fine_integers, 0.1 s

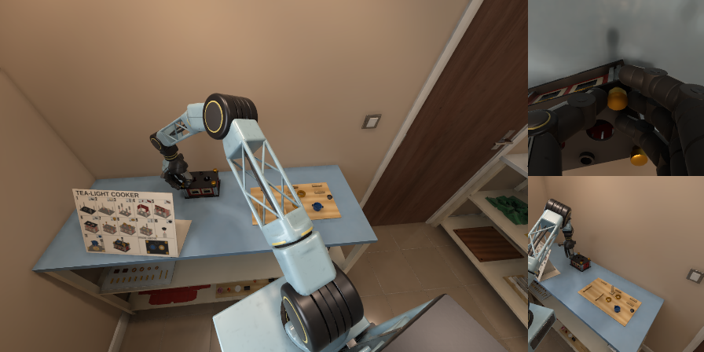R 851 210 993, 0 -1 -100, 69 73 -1, 18, tips 0 -21 175, 30 11 176, 0 21 179, -30 10 175. Base. Camera 13 165 1758, 63 -33 -70, -46 -89 0
85122,20969,99305,-11631,-29183,86,1835,0,-2054,17530,3034,1127,17566,0,2111,17881,-3034,1023,17522,0,0,0

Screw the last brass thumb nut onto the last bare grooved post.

85008,21258,99387,-17594,-26028,65,367,0,-976,17133,3034,1128,17569,0,873,17521,-3034,1040,17518,12,0,1
